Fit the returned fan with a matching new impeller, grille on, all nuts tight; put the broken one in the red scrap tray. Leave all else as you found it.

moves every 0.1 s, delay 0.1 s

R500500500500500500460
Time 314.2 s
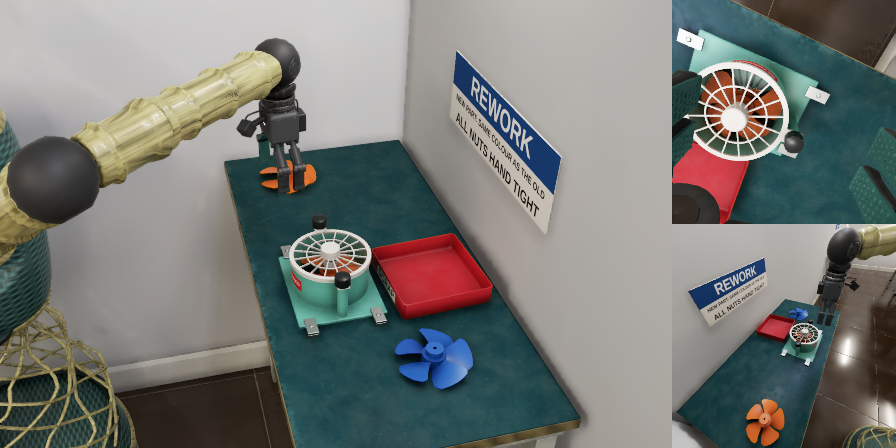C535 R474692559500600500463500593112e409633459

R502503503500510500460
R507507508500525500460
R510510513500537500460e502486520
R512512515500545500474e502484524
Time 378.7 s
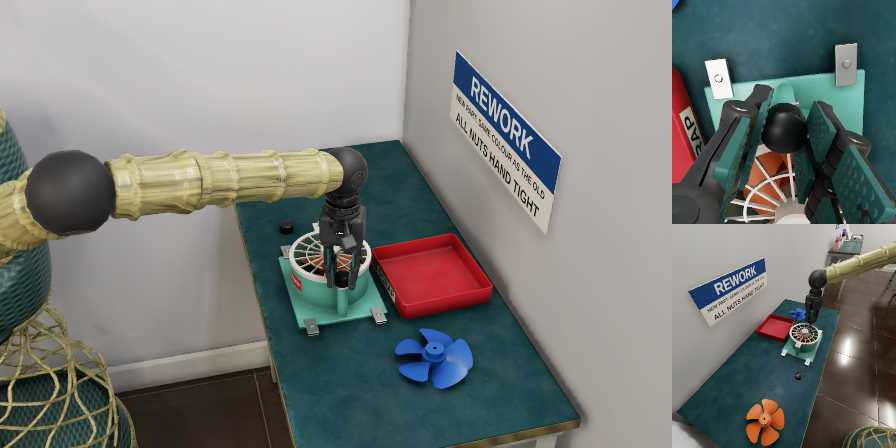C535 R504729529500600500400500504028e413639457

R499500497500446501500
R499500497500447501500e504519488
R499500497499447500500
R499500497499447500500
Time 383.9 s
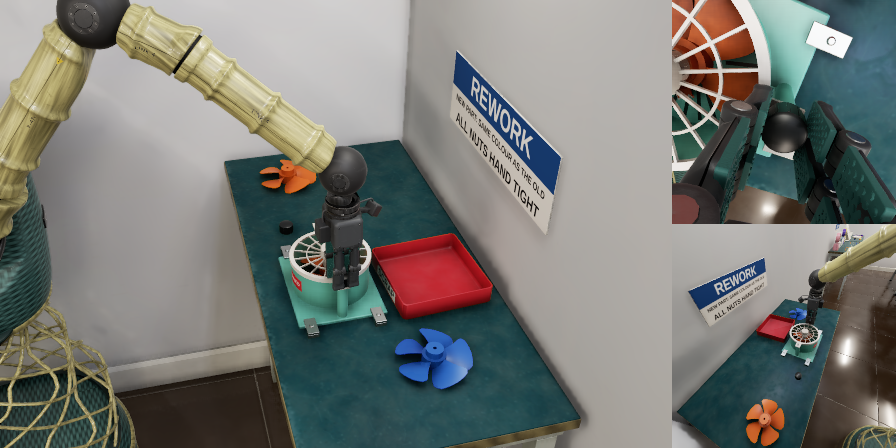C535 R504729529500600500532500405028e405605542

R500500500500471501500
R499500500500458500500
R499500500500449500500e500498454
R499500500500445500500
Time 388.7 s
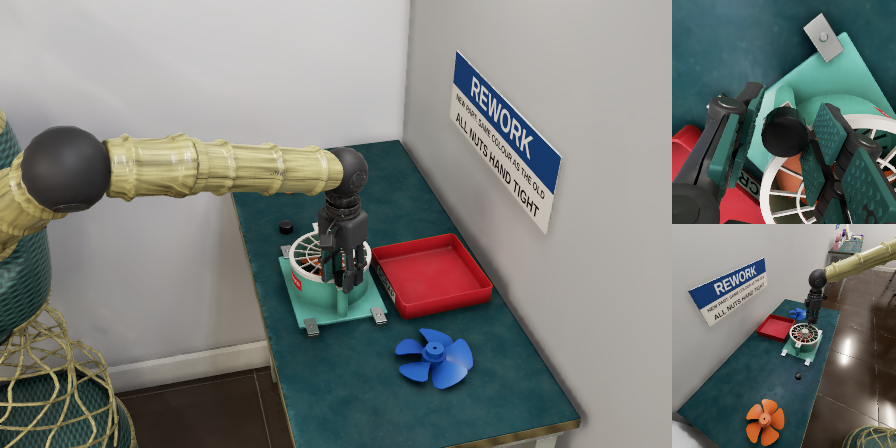C535 R504729529500600500430500571039e411630465

R500499500499556500500e495476529
R499499501500556499500
R499499501500556499500e494477533
R500499501500556500500
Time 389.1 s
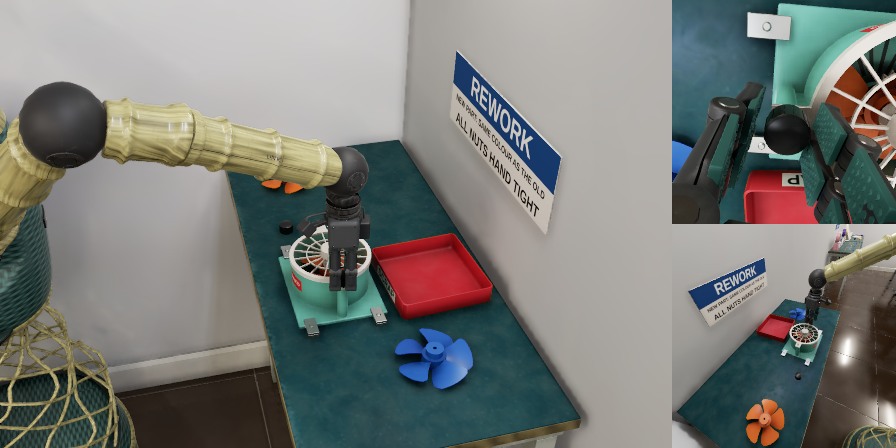C535 R504729529500600500506500600039e409620477

R500499501500555500500
R499499501499555500500e495481541
R499499501499556500500
R500500500500557500500
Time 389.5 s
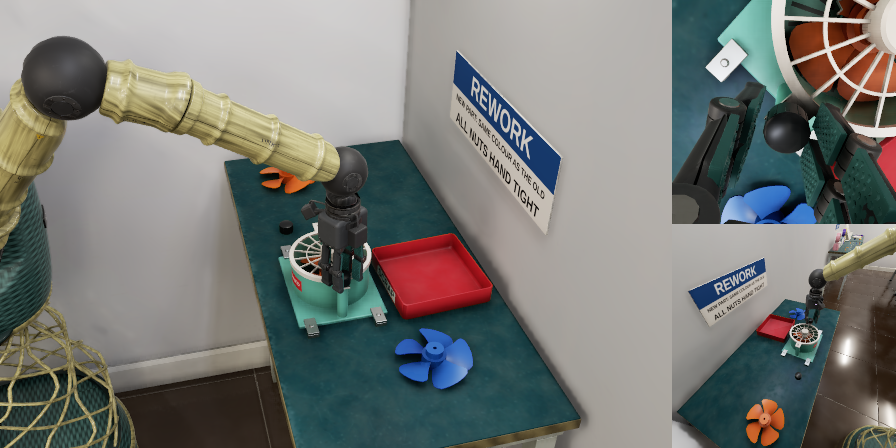C535 R504729529500600500578500563039e407611494

R500499501500556500500e496488544
R500499501500556499500
R499499500499556500500
R499500501499556500500e498496548
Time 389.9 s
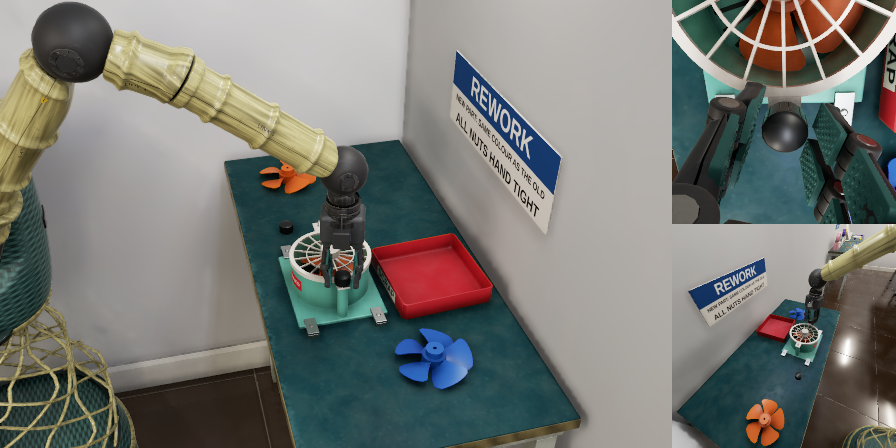C535 R504729528500600500599500484039e405605513

R500500502500556500500
R500500500500551499500
R500500500500542500500
R500499501500529500500e500502524
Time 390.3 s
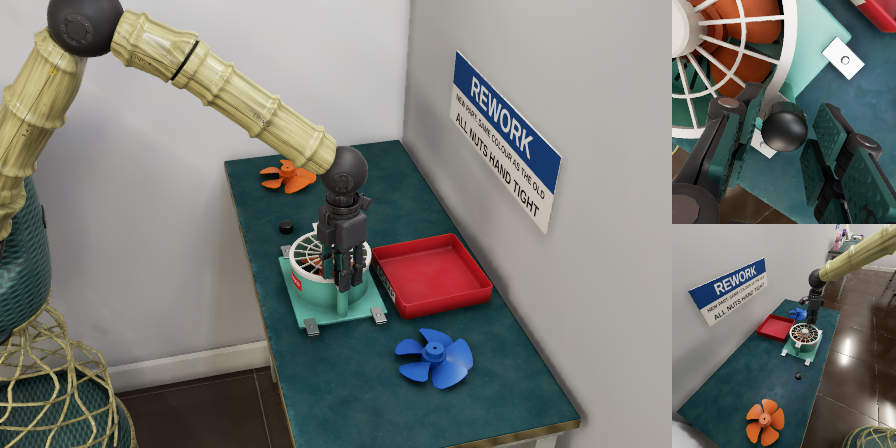C535 R504729528500600500555500417039e405605534

R500499500499514500500
hold
hold
R500500500500499500486
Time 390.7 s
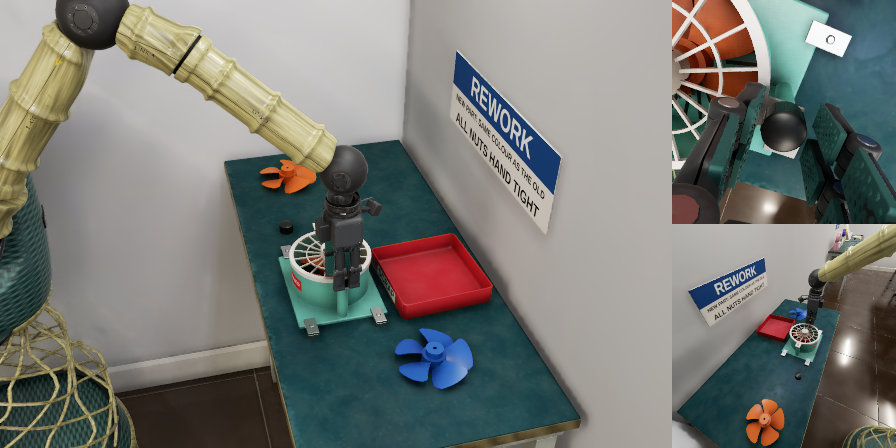C535 R504729529500600500531500405039e405605541

hold
hold
hold
hold
